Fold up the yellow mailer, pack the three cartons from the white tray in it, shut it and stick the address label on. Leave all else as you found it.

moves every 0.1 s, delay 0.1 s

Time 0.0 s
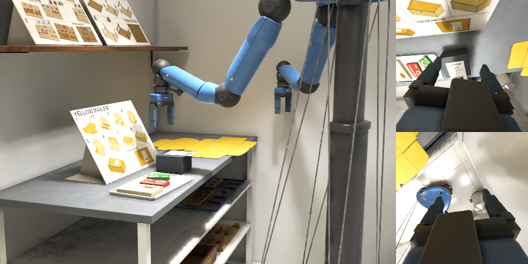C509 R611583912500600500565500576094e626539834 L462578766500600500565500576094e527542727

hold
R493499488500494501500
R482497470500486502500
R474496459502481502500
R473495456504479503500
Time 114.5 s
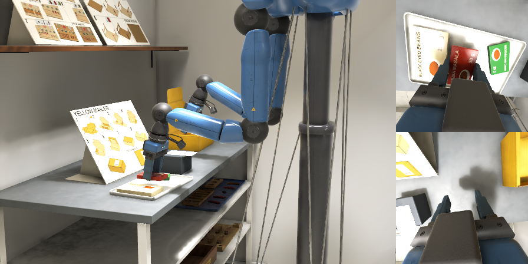C509 R486590807465593512533500594060e575566773 L456611687481598509540500591056e546566670

L484501466
L486502469
L492507481
L496510492
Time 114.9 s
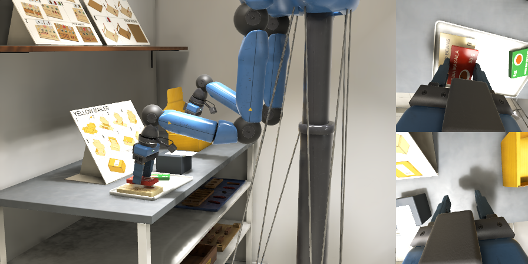C509 R485590807465593512533500594060e575566773 L449612672481598509540499591056e539566670

L499507497
hold
hold
hold
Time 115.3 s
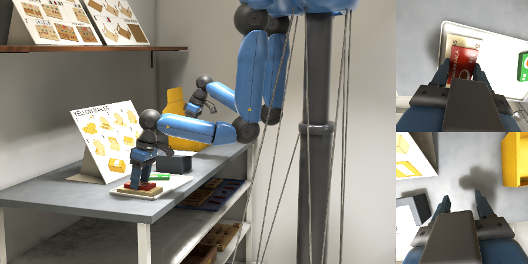C509 R485590807465593512533500594060e575566773 L448615670481598508540500591056e539566670

L500500500500500500514
hold
hold
hold
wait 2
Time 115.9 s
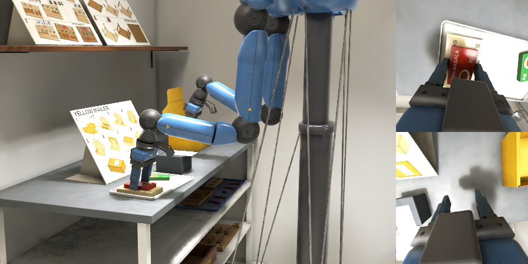C509 R486590807465593512533500594060e575566773 L448615670481598508540500591065e539566670

L500498501
L501490503
L503482508500500500494
L506485522500496500500
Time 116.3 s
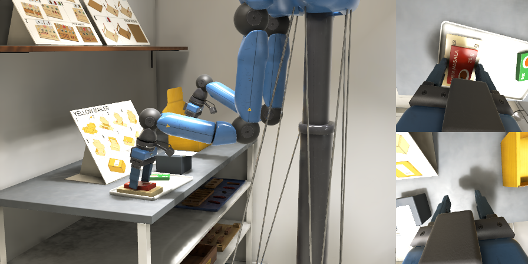C509 R485590807465593512533500594060e575566773 L448613670481598508540500592070e539566670

L509491535500492500500
L511496541500490500500
L512499543501488500500
L513500544501487500500
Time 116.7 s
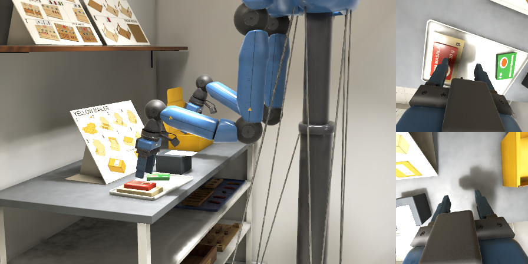C509 R486590807465593512533500594060e575566773 L452608684480598506531501595064e542566671

L512500544501488500500
L511500543501488500500
L511500541501488500500
L510500535500490500500
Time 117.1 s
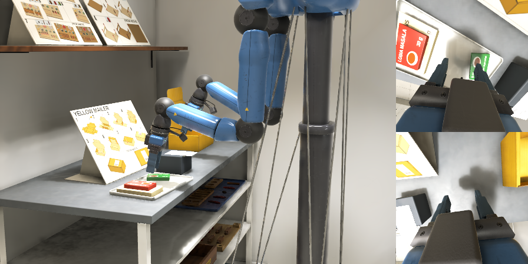C509 R486590807465593512533500594060e575566773 L458608703479598502511500599064e542566671

L507500527500493499500
L503499515501496499500
hold
hold
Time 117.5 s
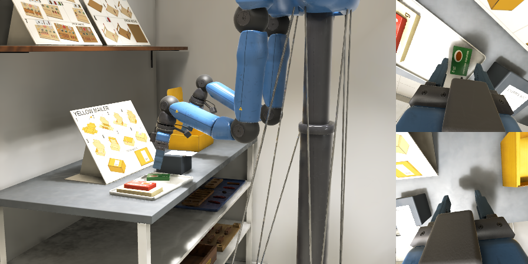C509 R486590807465593512533500594060e575566773 L461608715479598499500500600064e539566673

hold
L500508499
L500515499
L500517498
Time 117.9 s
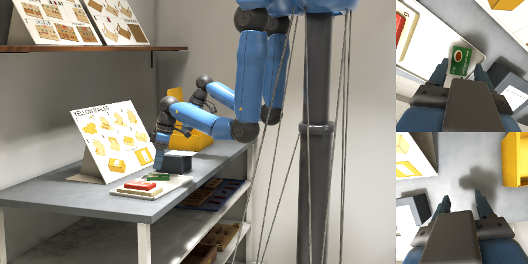C509 R486590807465593512533500594060e575566773 L461610715479598500500500600064e539566673

L500517498500501501500
L500516499
L500513500
L500507500
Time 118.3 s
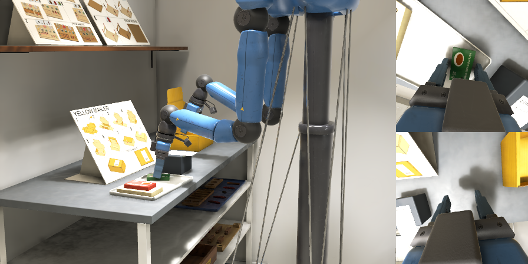C509 R485590807465593512533500594060e575566773 L461618714479598500501500600064e540566672

hold
hold
L501500500500500500482
hold
hold
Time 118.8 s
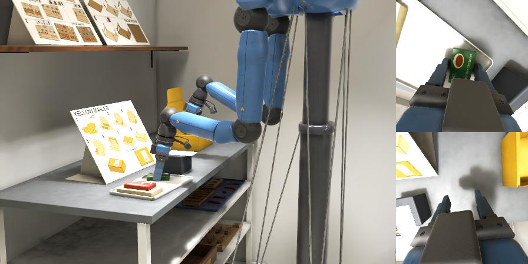C509 R485590807465593512533500594060e575566773 L461619714479598500501500600064e541566672

hold
hold
hold
hold
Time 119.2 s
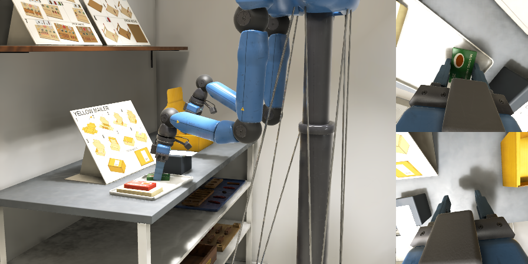C509 R485590807465593512533500594060e575566773 L461619714479598500501500600050e541566672

L500499500500500500494
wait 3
L500483500
L499468499
L498472494500502500500
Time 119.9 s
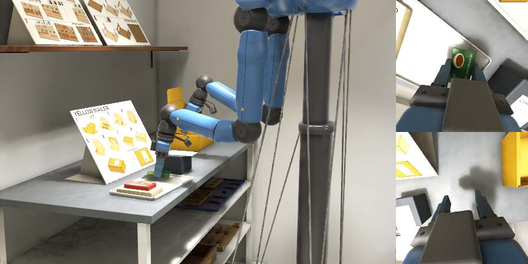C509 R485590807465593512533500594060e575566773 L461614714478598500501500600050e541566672

L497484487500505500500
L494493476500508500500
L491498466500510500500
L490500462500511500500
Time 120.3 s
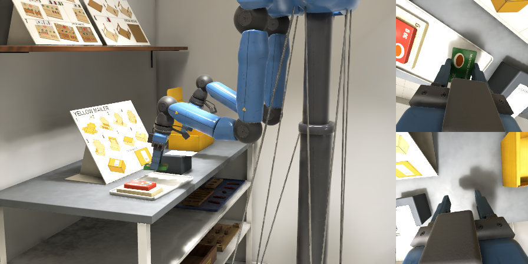C509 R486590807465593512533500594060e575566773 L458608707479598503510499599050e541566671

L490500461499511500500
L489499462499510500500
L489499462499510500500
L490500463499511500500
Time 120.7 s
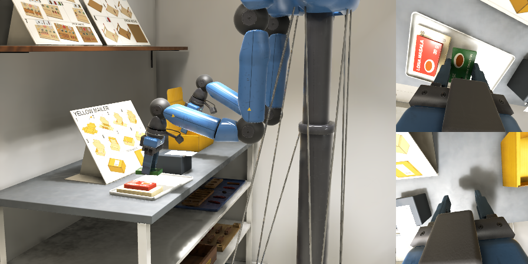C509 R486590807465593512533500594060e575566773 L454608689480598506527499596050e543566670

L490500463499510500500
L491501465500508500500
L492502470500505500500
L495507482
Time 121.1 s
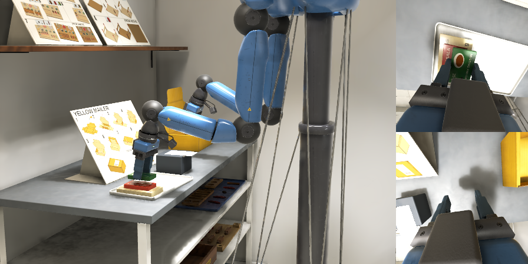C509 R485590807465593512533500594060e575566773 L449608673481598509540499592050e539566670

L498511492499501500500
L500507498
L500502500
hold
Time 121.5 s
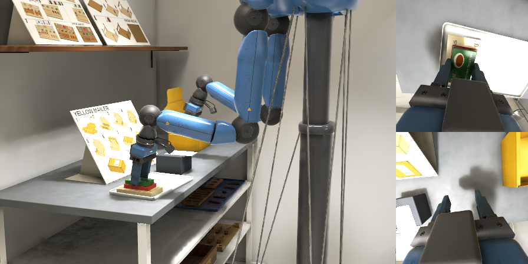C509 R485590807465593512533500594060e575566773 L448611670481598509541500591050e538566670

hold
L501500500500500500540
L501500500500500500540
L500500500500500500540
L500500500500500500540
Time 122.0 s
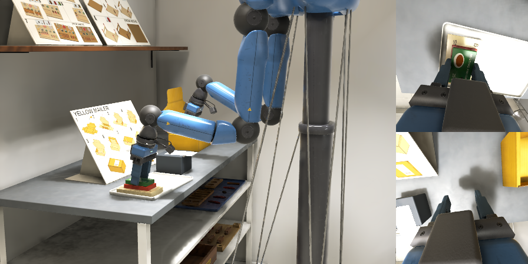C509 R485590807465593512533500594060e575566773 L448612670481598509541500591054e539566670

L500500500
hold
hold
hold
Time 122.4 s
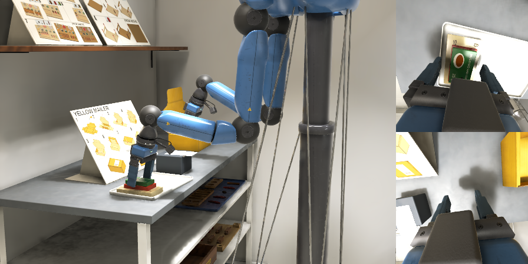C509 R486590807465593512533500594060e575566773 L448612670481598509541500591094e539566670

L500503500
L500508500500499500500
L500511500
L500510500
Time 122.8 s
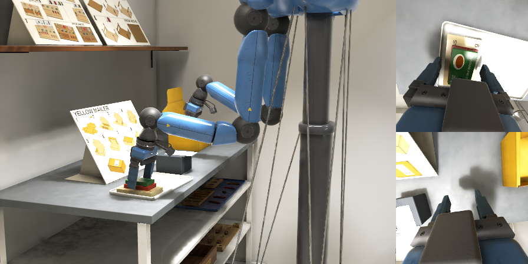C509 R485590807465593512533500594060e575566773 L448613670481598509541500591094e539566670

L502507503
L504503507
L504503507
L502507505
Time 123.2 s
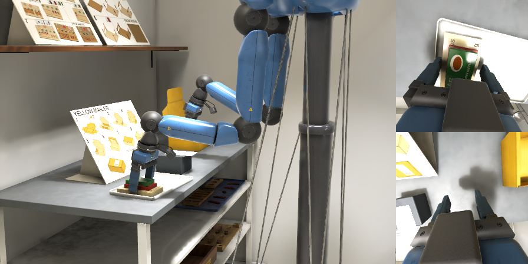C509 R485590807465593512533500594060e575566773 L449617671481598509540500592094e540566670

L501508502
L500505501
hold
hold
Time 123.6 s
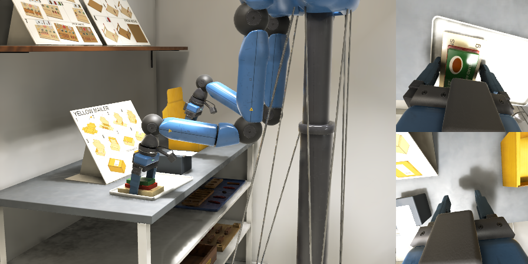C509 R486590807465593512533500594060e575566773 L450619673481598508540500591094e541566670

L500499500500500500484
hold
hold
hold
hold
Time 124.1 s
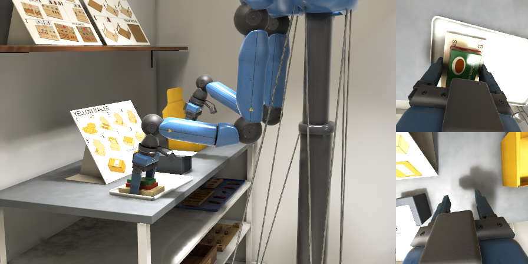C509 R486590807465593512533500594060e575566773 L450619673481598508540500591085e541566670

hold
L500482500500501500493
L499467501500503500504
L498469503500510500500
L498480506500516500500
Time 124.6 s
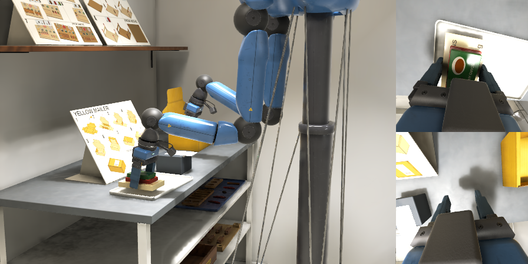C509 R485590807465593512533500594060e575566773 L449612673481598509542500591084e540566670

L497486508500519500500
L497489510500519500500
L496490511500519500500
L496491512500519500500
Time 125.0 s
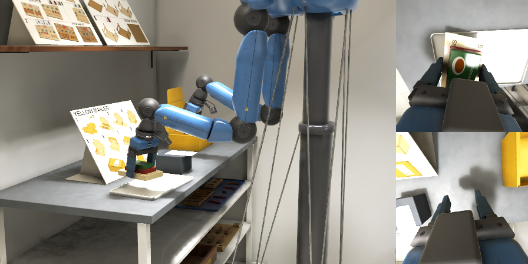C509 R485590807465593512533500594060e575566773 L448605676484598514565500576085e536566670

L496492513500519500500
L496493513500519500500
L495493513501519500500
L495492513501519500500
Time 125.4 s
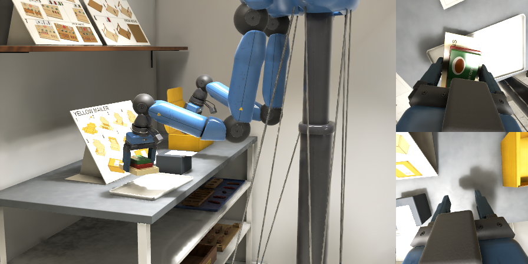C509 R485590807465593512533500594060e575566773 L446602682489598517584500554085e530565671

L496493513500519500500
L496493513500519500500
L495493513500518500500
L495493513500518500500
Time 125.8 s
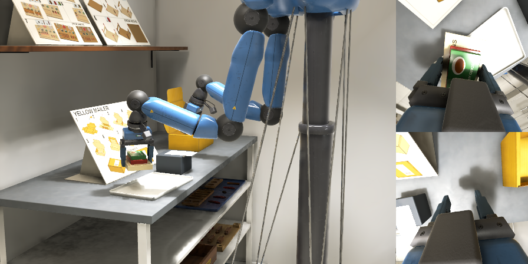C509 R485590807465593512533500594060e575566773 L444600688495598521597500526085e524564671

L496492513500519501500
L496493513500519502500
L496493513500518503500
L496493513500518504500
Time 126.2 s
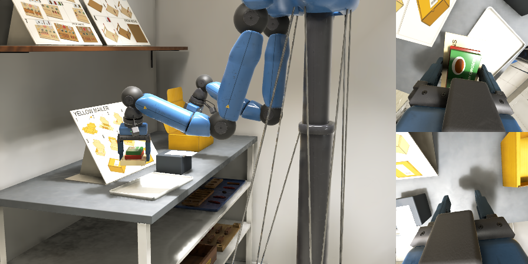C509 R485590807465593512533500594060e575566773 L442597693499598521600501497085e518563673

L496493513500518505500
L496493512500517505500
L498496507500510503500
hold
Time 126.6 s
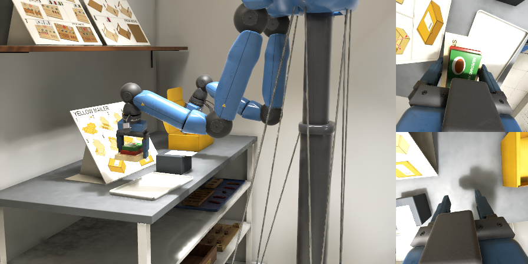C509 R485590807465593512533500594060e575566773 L440594699499598521595508470085e516562675

L500499500
hold
hold
L500499500500501500500 B500497500
B500491500
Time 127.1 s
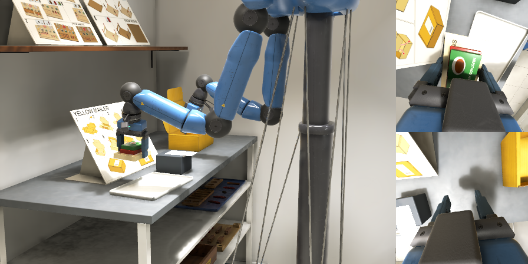C509 R485590807465593512533500594060e575566773 L440594700498598521594508468085e516562675

B500484500
B500477500
B500471500
B500465500
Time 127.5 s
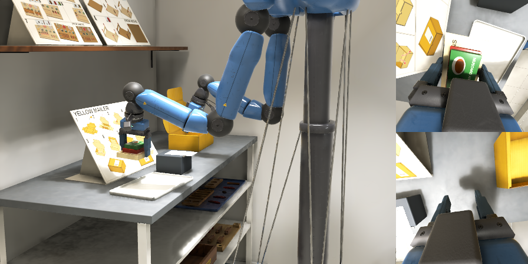C509 R488590814465593513533500594060e577566779 L442594707499598521594508467085e518562681

B500460500
B500456500
B500452500
B500448500
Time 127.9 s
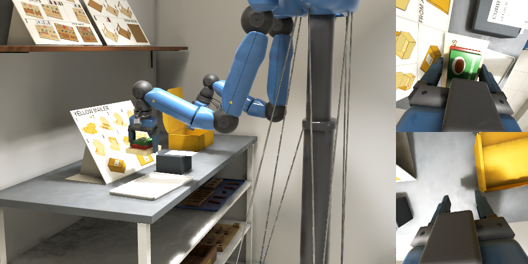C509 R494590832465593512533500594060e583566796 L449594725499598521594508467085e523562698

B500445500
B500442500
B500440500
B500439500
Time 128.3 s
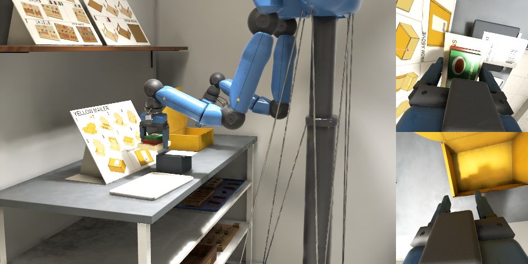C509 R502590856465593512533500594060e591566819 L457594748499598521594508467085e531562720

B500439500
B500439501
B500440501
B500441500
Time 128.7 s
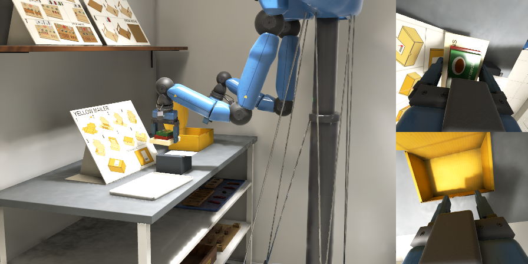C509 R511590881465593512533500595060e600566845 L466594774499598521594508467085e540562746

B500444500
B500448500
B500451500
L500499498 B500455500
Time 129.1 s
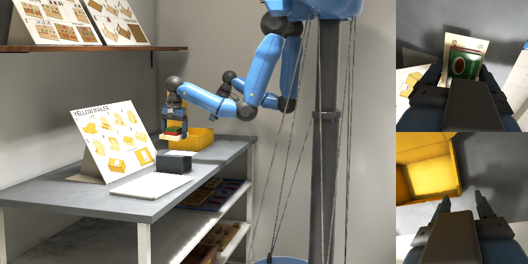C509 R520590905465593512533500595060e608566868 L474594798499598521594508467085e549562770

B500461500
B500466500
B500471500
B500478500
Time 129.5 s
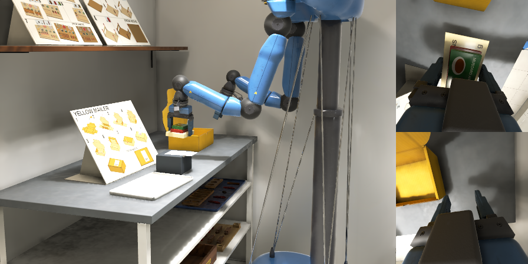C509 R525590921465593512533500595060e614566885 L480594814499598521594508467085e555562787

B500484500
B500490500
hold
hold
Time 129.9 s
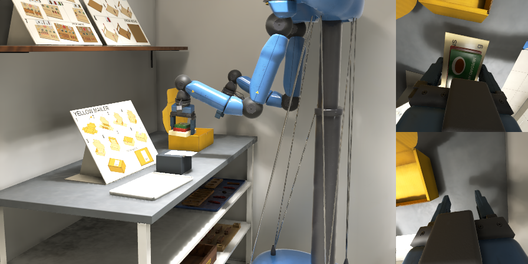C509 R527590927465593512533500595060e617566893 L482594820499598521594508467085e557562794

L500499502
L500499520500500499500
L499499540500500498500
L499498549499500498500
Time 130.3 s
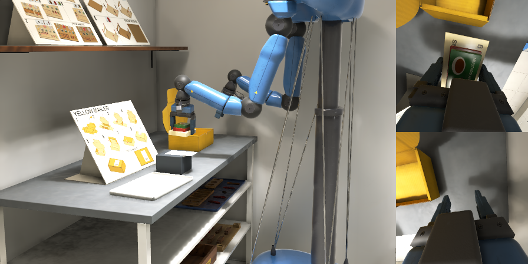C509 R527590926465593512533500595060e617566893 L481594825500598521594507467085e557562795

L501499550500500498500
L504499548500500498500
L508498545500500498500
L512498544
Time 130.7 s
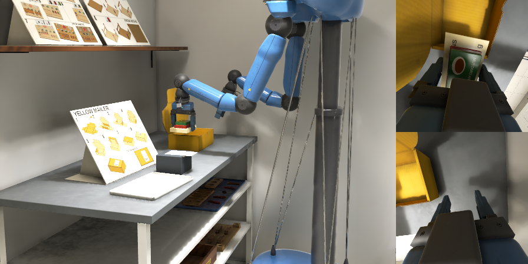C509 R527590926465593512533500595060e617566893 L483594847503598520594504467085e551559803

L515499545501500498500
L516499545500500497500
L515498544
L513499539500500499500
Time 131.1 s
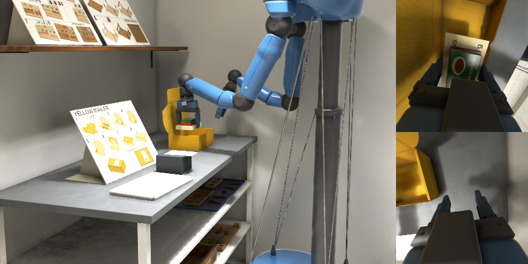C509 R527590926465593512533500595060e617566893 L488594864506598520594501467085e550557812

L511499530
L506498516
L502498504
hold
